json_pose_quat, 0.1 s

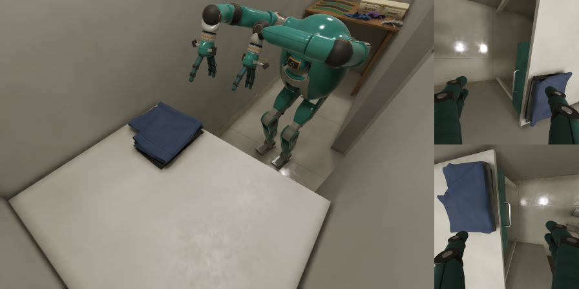R 709 -130 1010, 28 6 -96, -93 -23 -28, 126, tips 0 -75 146, 12 73 146, -12 74 146. L 580 0 973, 39 7 -92, 89 22 39, 126, tips 0 75 145, 12 -74 146, -12 -74 147. Base. Camera 1181 544 1490, -42 -50 -76, -78 63 2
{"right": {"position": [0.709, -0.130, 1.010], "rotation": [0.109, -0.780, 0.609, -0.091], "gripper": 0.126, "thumb": [0.000, -0.075, 0.146], "index": [0.012, 0.073, 0.146], "middle": [-0.012, 0.074, 0.146]}, "left": {"position": [0.580, 0.000, 0.973], "rotation": [0.132, 0.604, 0.771, 0.152], "gripper": 0.126, "thumb": [0.000, 0.075, 0.145], "index": [0.012, -0.074, 0.146], "middle": [-0.012, -0.074, 0.147]}, "base": [0.000, 0.000, 0.000]}

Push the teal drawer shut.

{"right": {"thumb": [0.000, -0.076, 0.145], "index": [0.012, 0.074, 0.146]}, "left": {"position": [0.574, 0.007, 0.991], "rotation": [0.110, 0.605, 0.776, 0.138], "thumb": [0.000, 0.074, 0.146]}}
